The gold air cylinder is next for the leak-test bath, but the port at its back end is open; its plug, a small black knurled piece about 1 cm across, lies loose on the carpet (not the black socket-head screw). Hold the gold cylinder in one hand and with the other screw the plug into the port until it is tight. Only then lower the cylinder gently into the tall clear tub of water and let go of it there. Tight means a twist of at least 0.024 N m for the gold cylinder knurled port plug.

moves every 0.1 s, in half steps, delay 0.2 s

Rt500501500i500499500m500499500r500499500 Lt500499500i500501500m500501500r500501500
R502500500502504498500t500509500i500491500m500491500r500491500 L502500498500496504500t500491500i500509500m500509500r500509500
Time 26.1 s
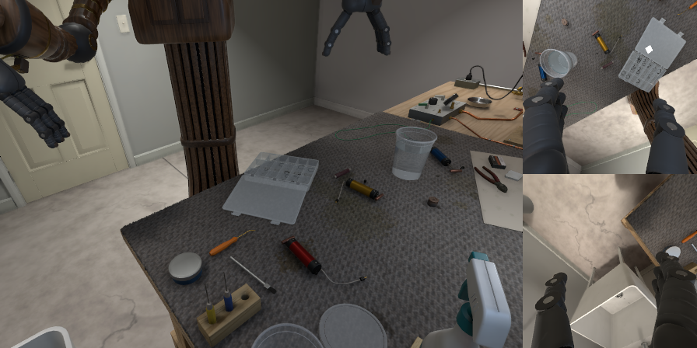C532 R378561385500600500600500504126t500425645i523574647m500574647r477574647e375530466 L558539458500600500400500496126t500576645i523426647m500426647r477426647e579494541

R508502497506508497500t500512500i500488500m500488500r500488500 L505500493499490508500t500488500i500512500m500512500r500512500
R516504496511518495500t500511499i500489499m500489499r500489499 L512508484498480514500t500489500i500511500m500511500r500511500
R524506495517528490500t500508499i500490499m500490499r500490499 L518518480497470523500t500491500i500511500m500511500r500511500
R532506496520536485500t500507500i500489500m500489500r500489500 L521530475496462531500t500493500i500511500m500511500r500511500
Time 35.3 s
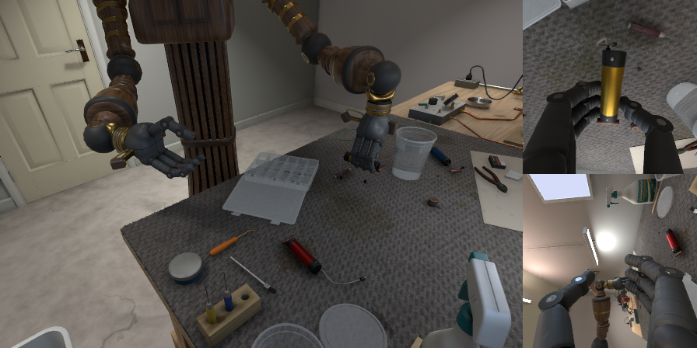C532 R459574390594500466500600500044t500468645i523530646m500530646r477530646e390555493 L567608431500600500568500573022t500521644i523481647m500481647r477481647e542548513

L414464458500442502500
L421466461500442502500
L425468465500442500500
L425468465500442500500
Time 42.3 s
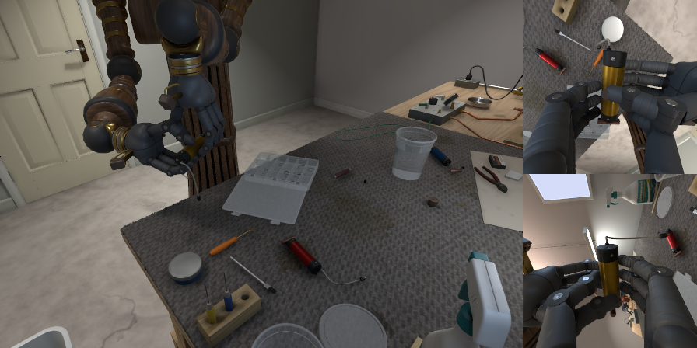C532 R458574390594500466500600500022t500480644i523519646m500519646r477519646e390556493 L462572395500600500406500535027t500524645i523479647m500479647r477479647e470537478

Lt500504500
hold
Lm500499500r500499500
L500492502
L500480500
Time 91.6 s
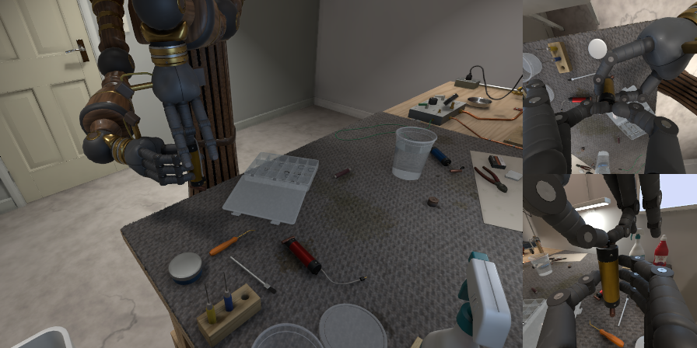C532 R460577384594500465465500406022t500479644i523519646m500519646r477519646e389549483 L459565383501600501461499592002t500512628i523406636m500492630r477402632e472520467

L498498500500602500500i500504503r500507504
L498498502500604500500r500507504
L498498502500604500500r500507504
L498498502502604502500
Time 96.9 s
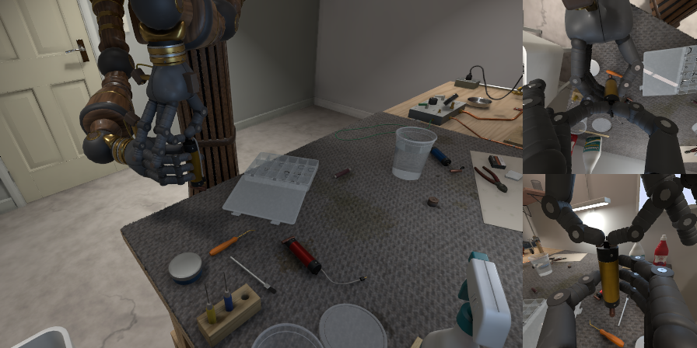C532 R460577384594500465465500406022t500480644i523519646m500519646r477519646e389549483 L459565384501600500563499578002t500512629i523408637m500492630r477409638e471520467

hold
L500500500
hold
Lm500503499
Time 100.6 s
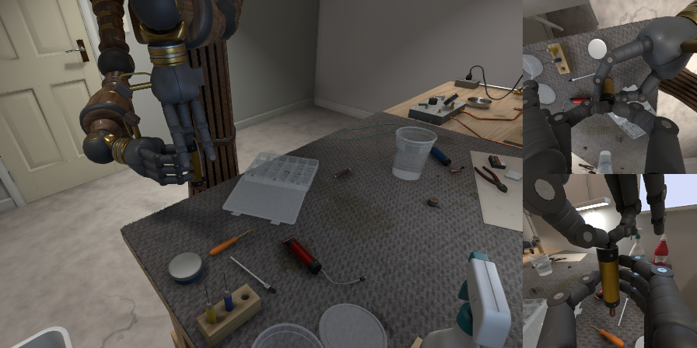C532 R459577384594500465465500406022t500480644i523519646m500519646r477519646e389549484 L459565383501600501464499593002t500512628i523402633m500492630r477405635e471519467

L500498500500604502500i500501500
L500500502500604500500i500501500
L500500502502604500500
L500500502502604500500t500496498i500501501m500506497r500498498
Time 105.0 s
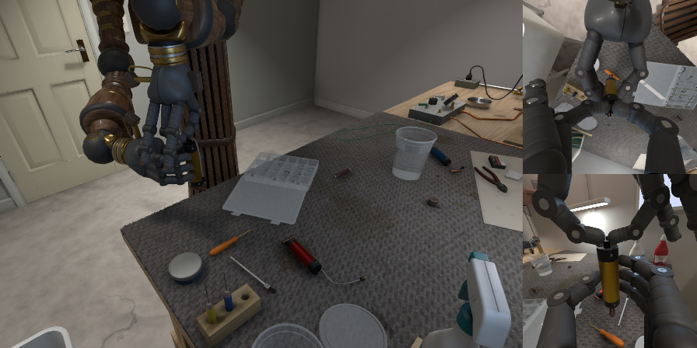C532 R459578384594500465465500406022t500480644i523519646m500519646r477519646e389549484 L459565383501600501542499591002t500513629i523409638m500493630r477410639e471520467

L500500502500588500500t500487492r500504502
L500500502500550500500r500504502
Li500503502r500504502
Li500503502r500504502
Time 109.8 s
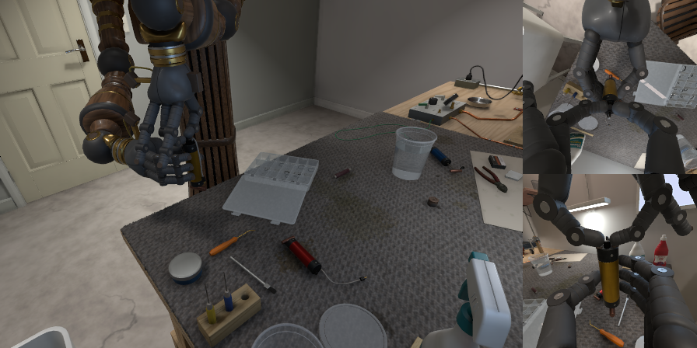C532 R459577384594500465465500406022t500480644i523519646m500519646r477519646e389549483 L459566383501600501535499594005t500513629i523398629m500491631r477398629e471520467

L500500502500504500500t500485491i500506505m500518486r500506505
L498500502500524500500t500485491i500506505m500519486r500506505
L498500502500544500500i500506505m500520486r500506505
L498500500500558500500i500506505m500521485r500506505
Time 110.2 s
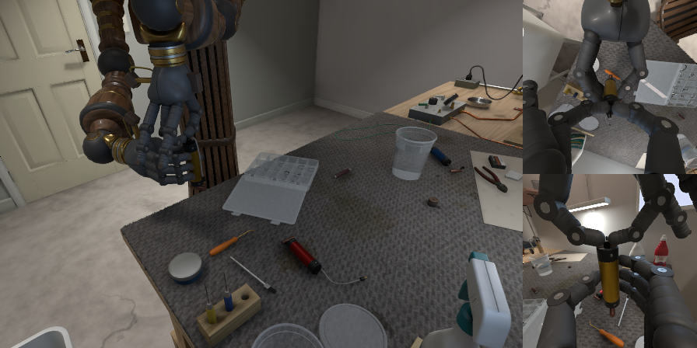C532 R459577384594500465465500406022t500480644i523519646m500519646r477519646e389549484 L459566383501600501538499592002t500512628i523402632m500492630r477402633e471520467

L500500500500566500500i500507505r500507505
Rt500530484m500481492r500484494 L500500502500566500500i500507504r500506504
L500500502502558500500i500507504
L500500502502534500500i500507504r500504502
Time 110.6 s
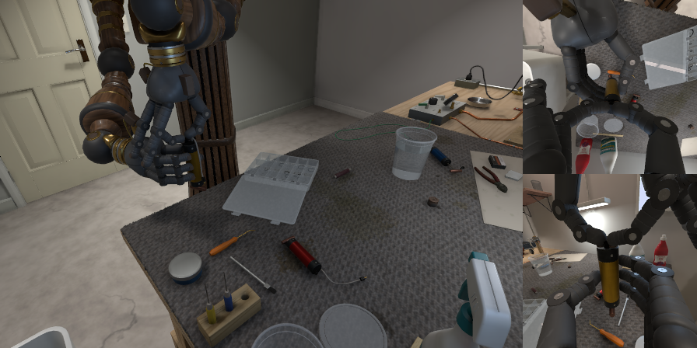C532 R459577384594500465465500406022t500480644i523519646m500519646r477519646e389549483 L459566384501600500574499567002t500512629i523409638m500492630r477409638e471521467

L500500500500512500500t500486490i500507504r500504502
Li500507504r500505503
Li500506503r500505503
hold
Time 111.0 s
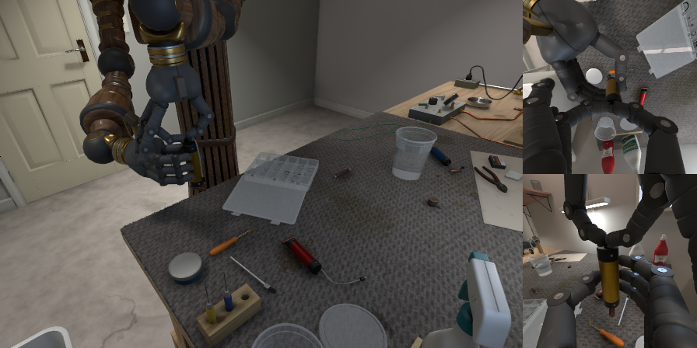C532 R459578384594500465465500406022t500480644i523519646m500519646r477519646e389549484 L459566384501600500587499549002t500512629i523417643m500492630r477414641e471520467

hold
Lt500492495i500501500m500512493r500500499
Lt500500501i500499499m500501500r500498499
Lt500502500i500498499m500499500
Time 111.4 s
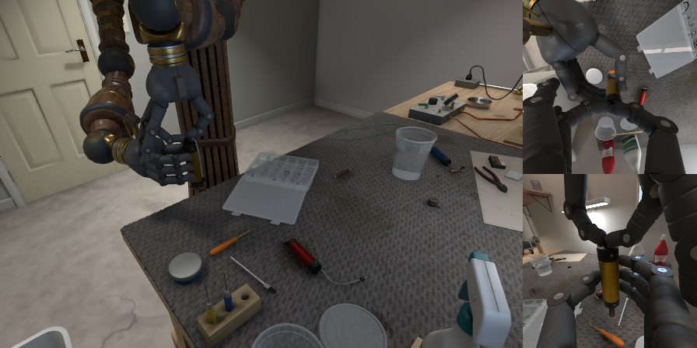C532 R459578384594500465465500406022t500480644i523519646m500519646r477519646e389549484 L459566384501600500587499549002t500512629i523422645m500492630r477418644e471521467

Lt500503500m500497500
Lt500504500m500496500
Lt500508500i500493497m500490500r500495497
Lt500511500i500488493m500490500r500490493
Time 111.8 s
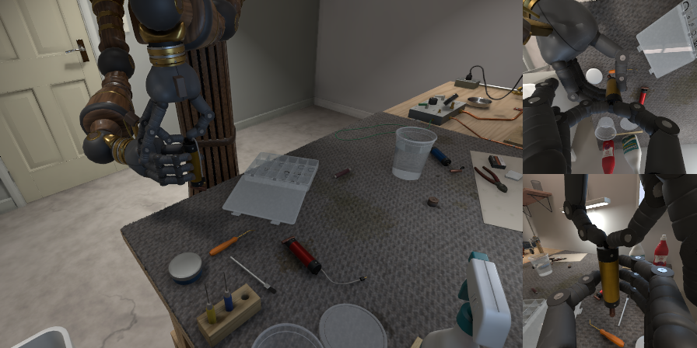C532 R460577384594500465465500406022t500480644i523519646m500519646r477519646e389549483 L459566384501600500587499549006t500514629i523420644m500490630r477416643e471521467

Lt500507500i500486492r500489493
Lt500503500i500487491r500489492
Li500489492r500490492
Lt500499500i500495495r500495495
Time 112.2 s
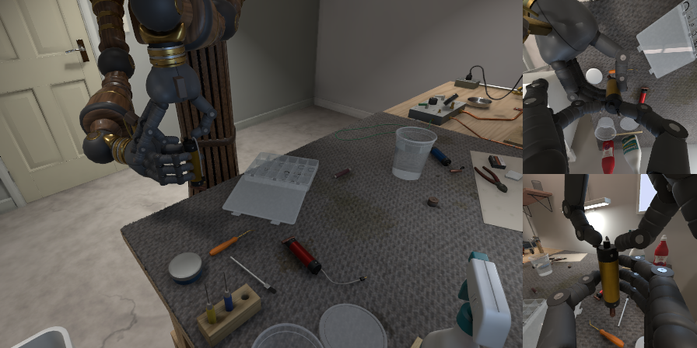C532 R460577384594500465465500406022t500480644i523519646m500519646r477519646e389549484 L459566384501600500587499549024t500523629i523407637m500481630r477406636e471520467

Li500494494
L500496502i500496496r500496496
L502494500r500496496
L504492500r500496497
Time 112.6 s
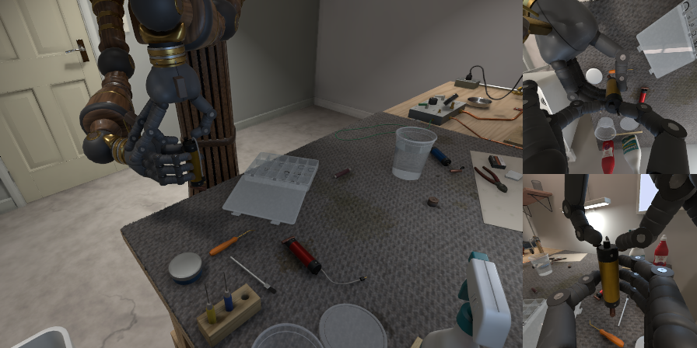C532 R459577384594500465465500406022t500480644i523519646m500519646r477519646e389549484 L459566384501600500587499549024t500522629i523400631m500480630r477403634e471520467

L506488499
L506486499502498500500
L506486497r500496496
L506490499
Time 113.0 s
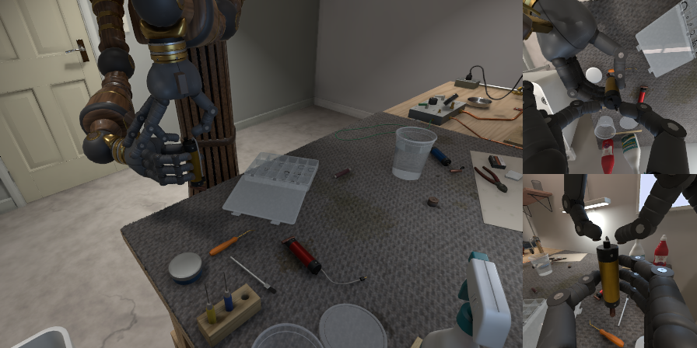C532 R459577384594500465465500406022t500480644i523519646m500519646r477519646e389549484 L460564383501600501587499550024t500522629i523398629m500480630r477401633e471520467

Lr500496497
Lr500498498
L500498500r500496496
Lr500498498
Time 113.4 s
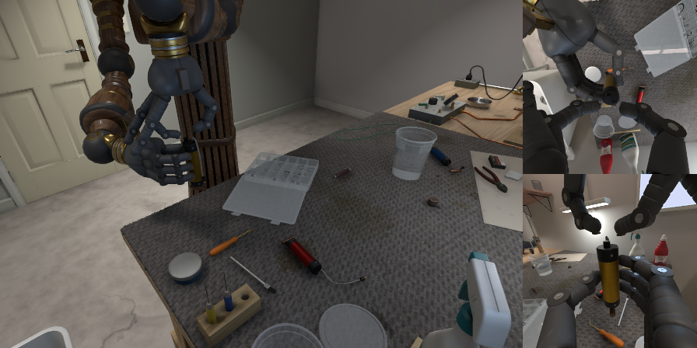C532 R459577384594500465465500406022t500480644i523519646m500519646r477519646e389549484 L460562383501600501587498550024t500522629i523398629m500480630r477400631e472518466

hold
Lt500502502m500498502
Lt500513512m500487511
Lt500530518m500467517
Lt500544515m500458514
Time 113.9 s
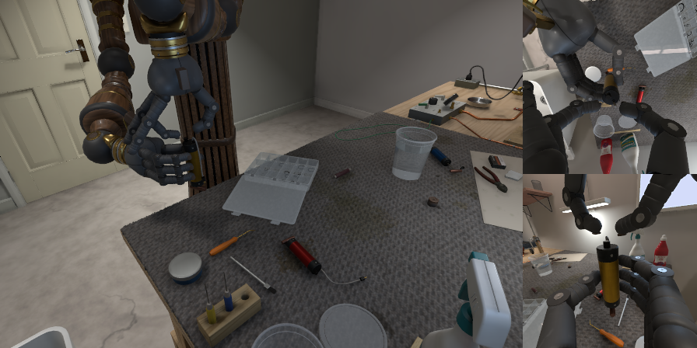C532 R459577384594500465465500406022t500480644i523519646m500519646r477519646e389549484 L460562383501600501586498550026t500523630i523398629m500479632r477397629e472518466

Lt500542506m500464506
Lm500475499
Lt500515497
hold
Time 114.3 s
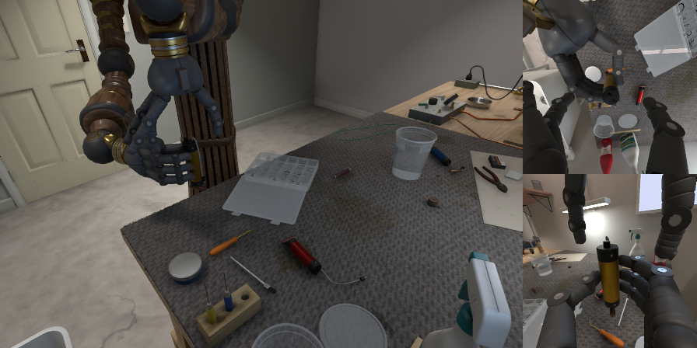C532 R459577384594500465465500406022t500480644i523519646m500519646r477519646e389549484 L460562383501600501586498550114t500566647i523398629m500435648r477397629e472518466

Lt500502499
L500500502500494500500t500493500m500509500
L500500502500484500500t500489500m500512500
L500500502500476500500t500489500m500511500
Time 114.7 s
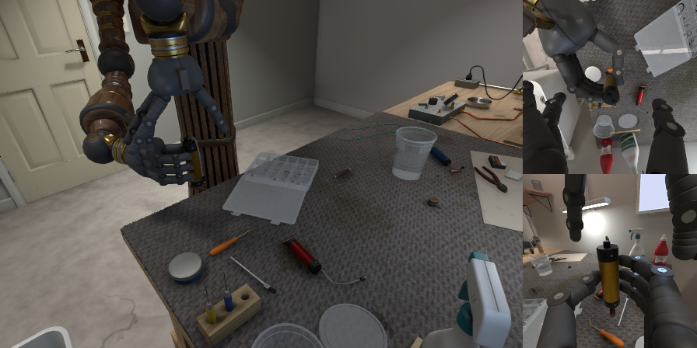C532 R459577384594500465465500406022t500480644i523519646m500519646r477519646e389549484 L460562383501600501586498551126t500575645i523398629m500427647r477397629e472518466

L500502500500470500500t500491499m500511499
L500502500500468500500t500493499m500511500
L500502502498468500500t500494499m500511500
L500502502498468500500t500494499m500512500
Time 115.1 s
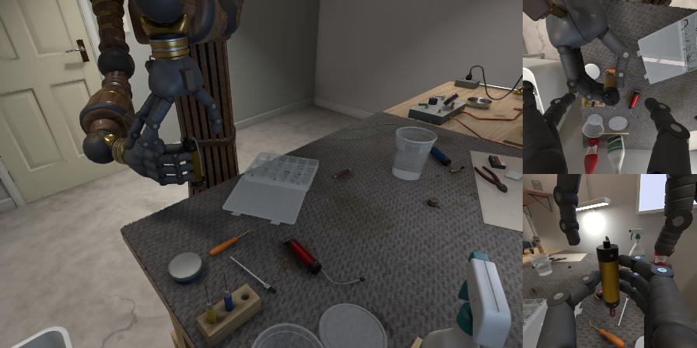C532 R459577384594500465465500406022t500480644i523519646m500519646r477519646e389549484 L460563383501600502575498566102t500562646i523398629m500442647r477397629e472518466

L500502502500468500500t500493500m500512500
L500500500500468500500t500492500m500512500
L500502500500468498500t500491500m500512500
L500502502498468498500t500491500m500512500
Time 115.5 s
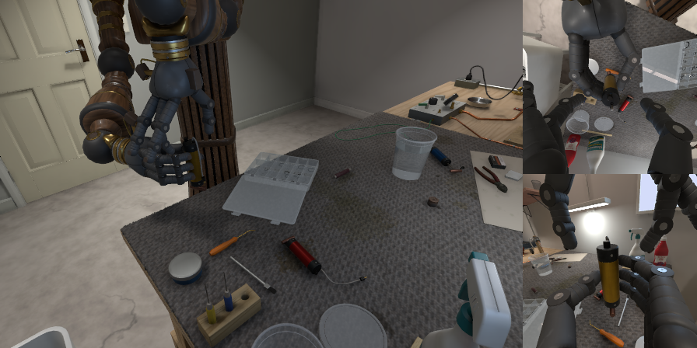C532 R459577384594500465465500406022t500480644i523519646m500519646r477519646e389549484 L461563383501600501556498583081t500555645i523398629m500456647r477397629e472519466

L498502502498468500500t500491500m500512500
L500502502500468500500t500491500m500512500
L500502502500468500500t500491500m500512500
L500502500498468500500t500489500m500505500
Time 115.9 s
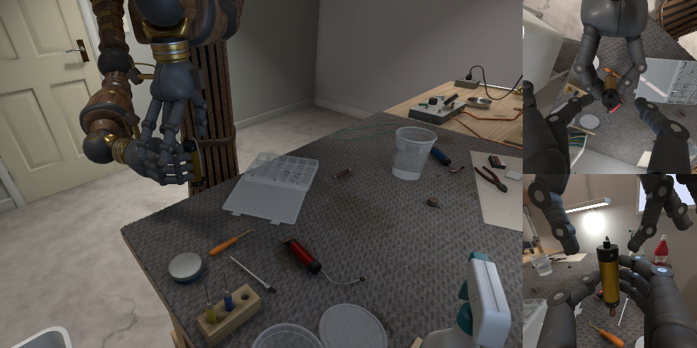C532 R459577384594500465465500406022t500480644i523519646m500519646r477519646e389549484 L460564383501600501534499594058t500546645i523398629m500470647r477397629e472519466

L500502500498468500500t500488500m500505500
L500502502500468500500t500488500m500503500
L500502502500468500500t500488500
L500502500500470498500t500491500
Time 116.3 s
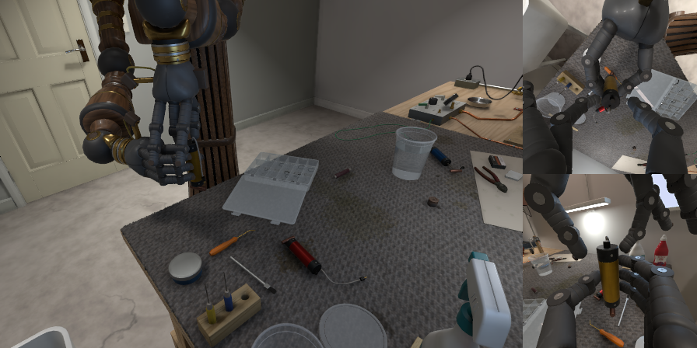C532 R459577384594500465465500406022t500480644i523519646m500519646r477519646e389549484 L461565383501600501510499599038t500534645i523398629m500479647r477397629e472520467

L500502500500472498500t500497499i500501502m500508498r500502502
L500500502500480500500t500490496i500504504m500519493r500506505
L500500502500490500500t500484494i500506505m500530487r500506505
Lt500483494i500508507m500529486r500506505
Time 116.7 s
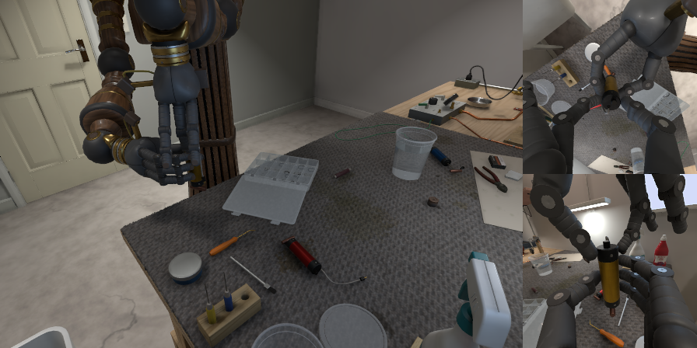C532 R459577384594500465465500406022t500480644i523519646m500519646r477519646e389549484 L461565383502600501488499599026t500525645i523397629m500482646r477398629e472519466

Li500508506r500506505
Li500505504m500527487r500506505
Lt500485495i500504503m500526489r500507505
Li500504502m500525489r500506504
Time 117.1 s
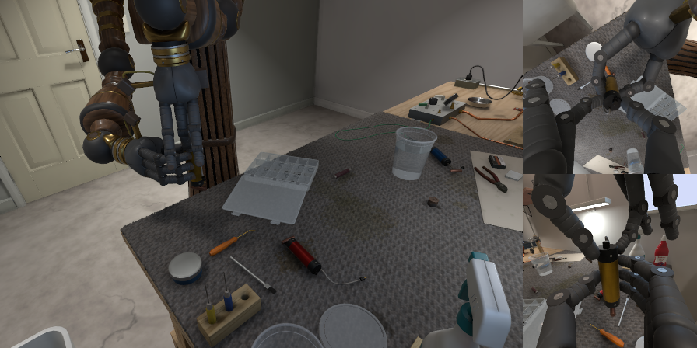C532 R460577384594500465465500406022t500480644i523519646m500519646r477519646e389549484 L461565383502600501485500599022t500524644i523408638m500485646r477405636e472519466

Lt500486495i500502501m500524489
Lt500488496i500502501m500522490r500504502
Lt500489496i500504503m500521491r500504502
Lt500490497i500505503m500520492r500504502
Li500503502m500519492r500505502
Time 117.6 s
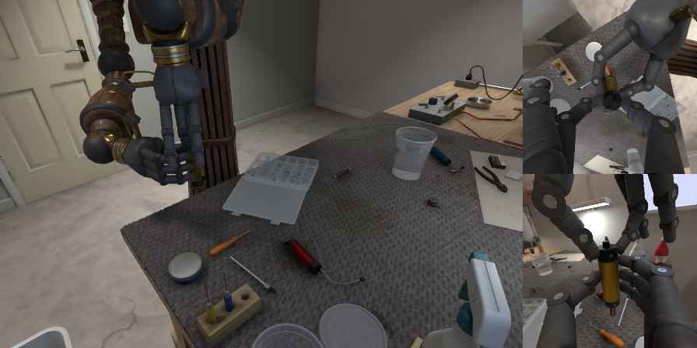C532 R460577384594500465465500406022t500480644i523519646m500519646r477519646e389549484 L461565383502600501486500599022t500524644i523412640m500485646r477413641e472519466

Li500499499r500505502
Lt500490497i500499499m500518492r500505502
Lm500518493r500504502
Rt500516494i500491498m500490497r500491498 Lt500491497i500502501
Rt500499500i500499500m500499500r500499500 Li500503502
Rt500499500i500501500m500501500r500501500
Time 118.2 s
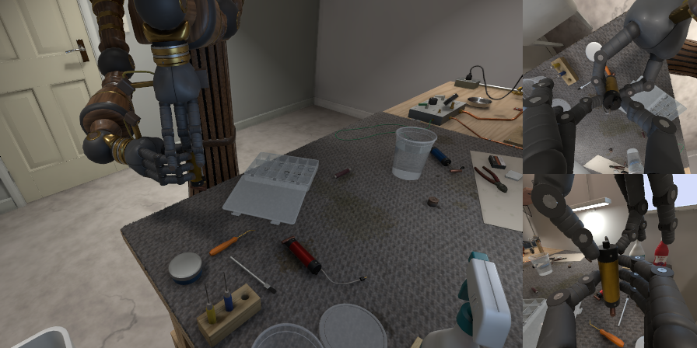C532 R460577384594500465465500406022t500479644i523519646m500519646r477519646e389549484 L461565383502600501486500599022t500524644i523415642m500484646r477421645e472519466

Rt500498500i500503500m500503500r500503500
Rt500498500i500504500m500504500r500504500 L500500502t500490497i500500499
Rt500493500i500509500m500508500r500508500
Rt500485500i500514500m500514500r500514500
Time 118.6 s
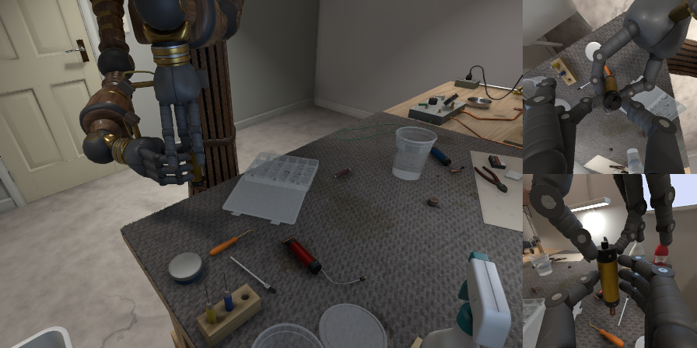C532 R459577384594500465465500406027t500476645i523521646m500521646r477521646e389549484 L461565383502600501486500599022t500525644i523418644m500485646r477422645e472519466

Rt500483499 Li500504501
Rt500491500
Rt500497500m500504500
hold
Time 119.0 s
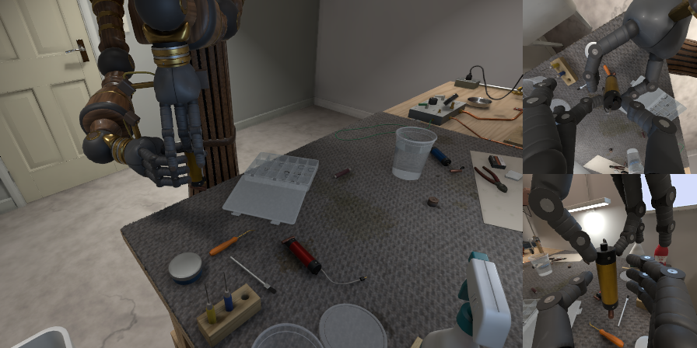C532 R459577384594500465465500406053t500463645i523533646m500533646r477534647e389549483 L461566383502600501486499599022t500525644i523420643m500485646r477422645e472520467

hold
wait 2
L502498500
L506498499
L512498497
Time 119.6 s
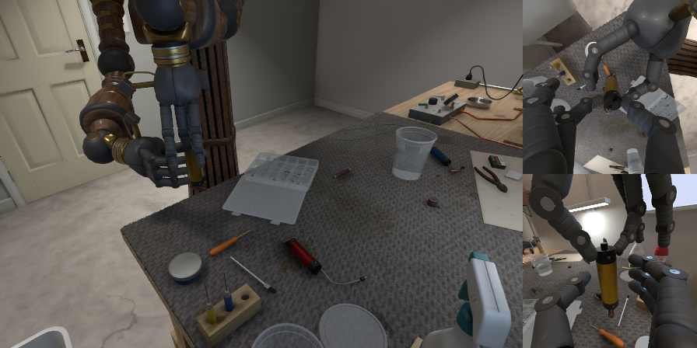C532 R459577384594500465465500406056t500462645i523535646m500536646r477536646e389549484 L461566383502600501486499599022t500525644i523422644m500485646r477422645e472520466

L518496496
L525496493
L533496488
L545496487
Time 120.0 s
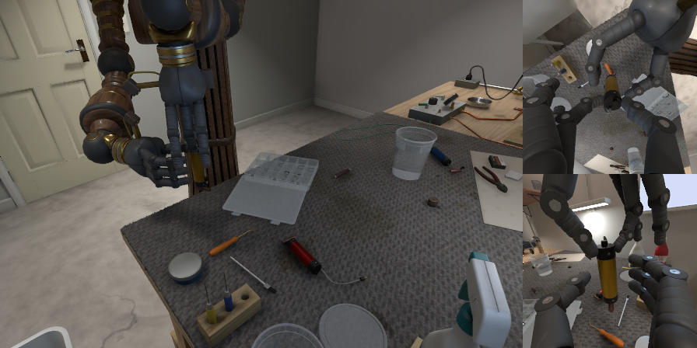C532 R459577384594500465465500406056t500462645i523535646m500536646r477536646e389549484 L464565382502600501486499599022t500525644i523422644m500485646r477422645e474519466

L559496489
L568496500
L578496515
L587500534
